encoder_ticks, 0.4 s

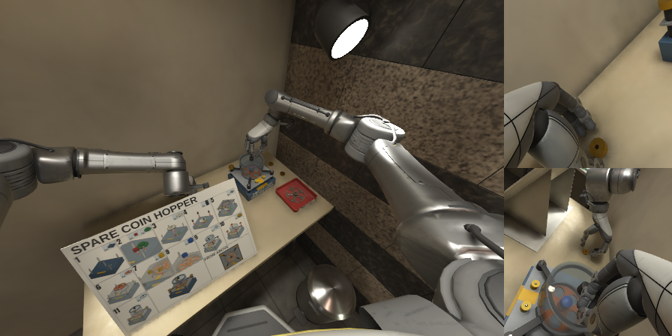R joints 72 41 -59 69 112 -77 -66, 710 -134 165, 0 0 -100, -23 97 0, 0, tips 18 47 132, 24 58 133, 6 60 134, -11 64 132. L joints 78 49 -97 99 -137 61 -83, 624 167 33, -1 0 -100, -99 -17 1, 38, tips 14 -23 134, 25 -78 135, 6 -78 136, -11 -79 131. Torso joints 765. Base. Head -10 44. Camera 133 -13 648, 71 -12 -70, -17 -99 0
2863,2511,1373,2836,3326,1175,1296,0,18,47,132,24,58,133,6,60,134,-11,64,132,2940,2603,941,3177,486,2738,1108,38,14,-23,134,25,-78,135,6,-78,136,-11,-79,131,765,0,0,2048,1938,2549

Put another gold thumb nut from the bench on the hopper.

2853,2504,1368,2825,3321,1180,1285,4,17,42,133,25,61,135,6,63,135,-11,64,132,2923,2588,938,3158,469,2729,1114,31,15,-30,133,25,-74,135,6,-75,135,-11,-77,131,764,0,0,2048,1938,2550
